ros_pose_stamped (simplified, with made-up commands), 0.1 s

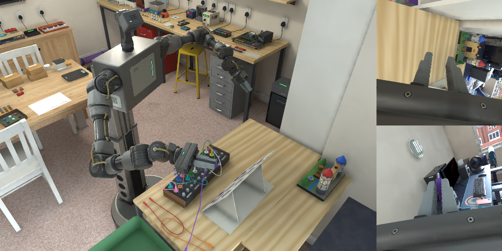R 735 -448 1382, 99 7 9, 9 -97 -21, 10. L 574 499 1127, 71 0 -71, 66 -34 66, 24. Base. Camera 1008 -1112 2115, -38 69 -62, 88 47 -2
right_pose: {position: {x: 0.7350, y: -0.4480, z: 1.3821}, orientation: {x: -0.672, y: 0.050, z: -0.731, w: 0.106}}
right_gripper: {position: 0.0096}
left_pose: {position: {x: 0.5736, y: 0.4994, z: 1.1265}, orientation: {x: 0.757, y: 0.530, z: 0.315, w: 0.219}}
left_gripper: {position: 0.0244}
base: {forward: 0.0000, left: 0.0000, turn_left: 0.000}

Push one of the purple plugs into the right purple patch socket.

right_pose: {position: {x: 0.7417, y: -0.4368, z: 1.3937}, orientation: {x: -0.668, y: 0.063, z: -0.732, w: 0.117}}
right_gripper: {position: 0.0000}
left_pose: {position: {x: 0.5736, y: 0.4996, z: 1.1265}, orientation: {x: 0.757, y: 0.530, z: 0.315, w: 0.219}}
